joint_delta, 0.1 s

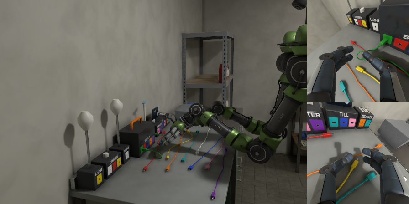R joints -13 3 116 -4 -65 96, 635 -194 57, 71 -53 -46, -40 -84 36, 22, tips 0 -20 146, 12 19 147, -12 19 147. L joints -19 17 102 -30 -75 119, 663 207 85, 41 80 -43, 69 -58 -43, 22, tips 0 20 146, 12 -19 147, -12 -19 147. Torso joints 565. Base. Camera 267 1322 526, 36 -91 -20, -93 -36 -4

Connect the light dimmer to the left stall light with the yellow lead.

Rt500500500i500500500m500500500 L480538429405466640500t500500500i500500500m500500500
